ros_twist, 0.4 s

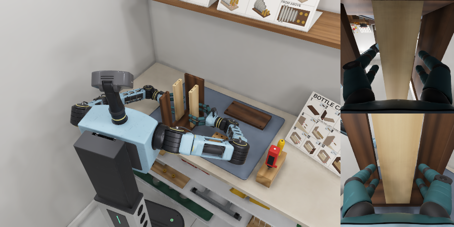R 469 -190 119, 23 97 0, 97 -23 0, 86, tips 18 -51 131, 19 51 131, -19 51 131, -19 -51 131. L 498 -69 119, -23 -97 0, 97 -23 0, 87, tips 19 51 131, 19 -52 131, -19 -51 131, -19 51 131. Base. Camera -631 -593 1291, 63 32 -71, 38 -92 -8

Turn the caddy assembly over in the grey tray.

right_twist: {linear: {x: 0.001, y: 0.001, z: -0.001}, angular: {x: 0.00, y: 0.00, z: 0.00}}
right_gripper: {position: 0.076}
right_thumb: {thumb_x: 0.000, thumb_y: 0.019, thumb_z: 0.000}
right_index: {index_x: 0.000, index_y: -0.022, index_z: -0.001}
right_middle: {middle_x: 0.000, middle_y: -0.019, middle_z: 0.000}
right_ring: {ring_x: 0.000, ring_y: 0.022, ring_z: 0.000}
left_twist: {linear: {x: -0.001, y: -0.002, z: 0.000}, angular: {x: 0.00, y: 0.00, z: 0.00}}
left_gripper: {position: 0.077}
left_thumb: {thumb_x: 0.001, thumb_y: -0.022, thumb_z: -0.001}
left_index: {index_x: 0.000, index_y: 0.018, index_z: 0.000}
left_middle: {middle_x: 0.000, middle_y: 0.020, middle_z: 0.000}
left_ring: {ring_x: 0.000, ring_y: -0.022, ring_z: 0.000}
cmd_vel: {linear: {x: 0.000, y: 0.000}, angular: {z: 0.000}}
